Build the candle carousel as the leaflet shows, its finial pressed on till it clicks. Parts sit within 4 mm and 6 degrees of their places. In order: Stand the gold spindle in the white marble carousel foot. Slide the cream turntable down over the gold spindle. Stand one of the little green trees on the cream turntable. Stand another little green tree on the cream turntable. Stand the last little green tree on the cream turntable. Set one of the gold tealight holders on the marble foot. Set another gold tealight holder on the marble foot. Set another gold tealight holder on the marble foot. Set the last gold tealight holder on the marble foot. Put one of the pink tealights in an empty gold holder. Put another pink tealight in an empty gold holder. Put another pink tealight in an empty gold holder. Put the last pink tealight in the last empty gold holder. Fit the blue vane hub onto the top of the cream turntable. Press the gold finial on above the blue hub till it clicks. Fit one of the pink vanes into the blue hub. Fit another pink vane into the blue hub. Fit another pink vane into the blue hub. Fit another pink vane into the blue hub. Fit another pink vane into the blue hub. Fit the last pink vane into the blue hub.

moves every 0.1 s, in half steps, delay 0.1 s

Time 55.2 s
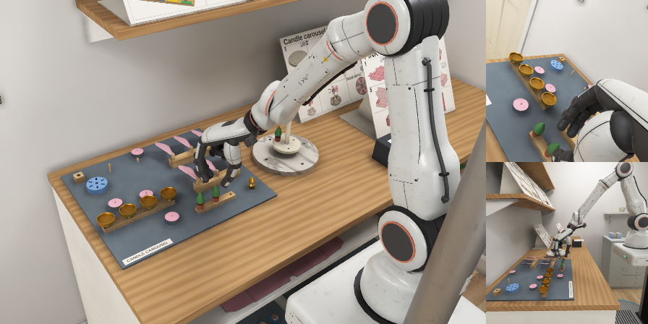C537 R488697499492600494411495545030t521541677i534592678m509592678r486557594l470555584e563561430

R502532498
R502542500
R502542500
R502532500
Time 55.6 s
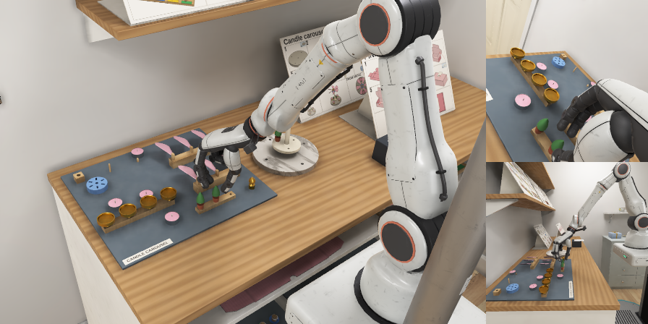C537 R488704499492600494411496545030t521541677i534592678m509592678r486557594l470555584e560564435

R502520498
hold
hold
hold
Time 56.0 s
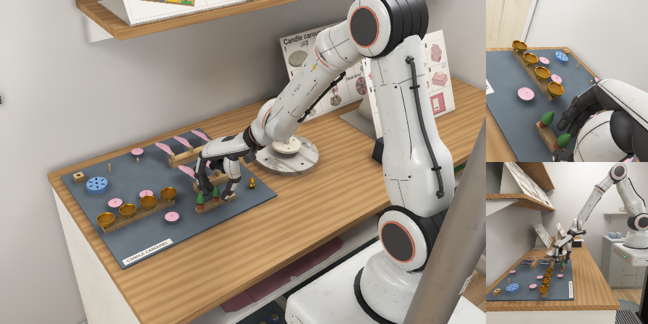C537 R488708499492600494411496545030t521541677i534592678m509592678r486557594l470555584e559565437

R502498500
Rt500503500i500496500m500497500
Rt500505500i500494500m500495500
Rt500505500i500494500m500495500
